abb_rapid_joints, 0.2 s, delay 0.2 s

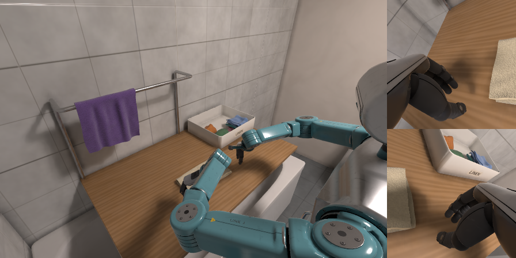R joints 77 27 -84 97 39 -103 113, 536 -167 97, -1 3 -100, 67 -74 -2, 30, tips 15 24 124, 22 69 125, 4 69 125. L joints 77 27 -83 97 39 -103 112, 538 163 98, -1 -3 -100, -68 -73 3, 30, tips 15 -25 124, 21 -69 125, 4 -69 126. Torso joints 305. Base. Camera 109 539 762, 64 -57 -51, -67 -74 -1
T_ROB_R: MoveAbsJ [77.2,27.5,-84.2,97.0,39.2,-103.3,113.4], vmax, fine, tool0;
T_ROB_R: g_MoveTo 29.7;
T_ROB_R: Set_thumb [14.9,24.3,124.1];
T_ROB_R: Set_index [21.6,68.8,125.3];
T_ROB_R: Set_middle [3.9,69.3,125.4];
T_ROB_L: MoveAbsJ [76.6,26.9,-83.2,96.5,38.6,-103.4,112.4], vmax, fine, tool0;
T_ROB_L: g_MoveTo 29.7;
T_ROB_L: Set_thumb [14.7,-24.6,124.4];
T_ROB_L: Set_index [21.0,-69.2,125.2];
T_ROB_L: Set_middle [3.7,-69.5,125.6];
Set_torso [305.5];
Set_base [0.0,0.0,0.0];

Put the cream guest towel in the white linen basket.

T_ROB_R: MoveAbsJ [77.7,30.5,-87.8,103.0,33.6,-96.7,106.0], vmax, fine, tool0;
T_ROB_R: g_MoveTo 29.8;
T_ROB_R: Set_thumb [15.1,24.1,124.1];
T_ROB_R: Set_index [21.5,68.1,124.9];
T_ROB_R: Set_middle [4.0,69.4,125.4];
T_ROB_L: MoveAbsJ [77.9,31.1,-88.2,103.6,33.2,-94.5,104.3], vmax, fine, tool0;
T_ROB_L: g_MoveTo 29.8;
T_ROB_L: Set_thumb [14.9,-24.5,124.4];
T_ROB_L: Set_index [21.0,-69.6,125.9];
T_ROB_L: Set_middle [3.8,-69.6,125.5];
Set_base [0.2,0.0,0.0];
